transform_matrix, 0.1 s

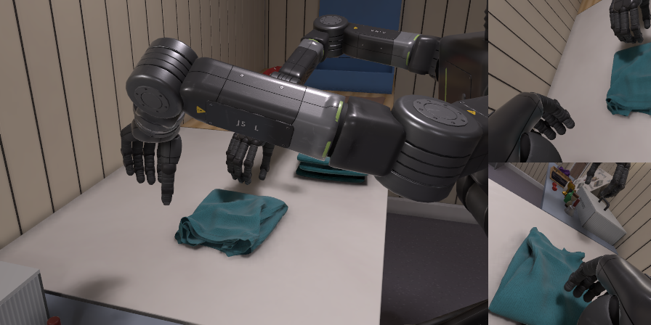R 513 24 69, 10 22 -97, 48 84 24, 51, tips 15 14 124, 21 80 125, 4 80 125, -12 80 122, -27 80 109. L 631 325 183, 8 -3 -100, -43 90 -6, 52, tips 15 -14 124, 21 -80 125, 4 -80 125, -13 -80 122, -28 -83 109. Base. Camera 437 944 479, 10 -92 -38, -99 -10 -1
right matrix: -0.872 0.479 0.096 0.513 0.488 0.844 0.223 0.024 0.026 0.242 -0.970 0.069; gripper: 0.051; thumb: 0.015 0.014 0.124; index: 0.021 0.080 0.125; middle: 0.004 0.080 0.125; ring: -0.012 0.080 0.122; little: -0.027 0.080 0.109
left matrix: -0.899 -0.431 0.082 0.631 -0.435 0.900 -0.033 0.325 -0.059 -0.065 -0.996 0.183; gripper: 0.052; thumb: 0.015 -0.014 0.124; index: 0.021 -0.080 0.125; middle: 0.004 -0.080 0.125; ring: -0.013 -0.080 0.122; little: -0.028 -0.083 0.109
base: 0.000 0.000 0.000

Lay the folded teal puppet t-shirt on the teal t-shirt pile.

right matrix: -0.872 0.482 0.081 0.513 0.489 0.852 0.186 0.025 0.021 0.202 -0.979 0.059; gripper: 0.038; thumb: 0.015 0.021 0.123; index: 0.021 0.075 0.125; middle: 0.004 0.077 0.125; ring: -0.012 0.079 0.122
left thumb: 0.015 -0.013 0.124; ring: -0.013 -0.081 0.122
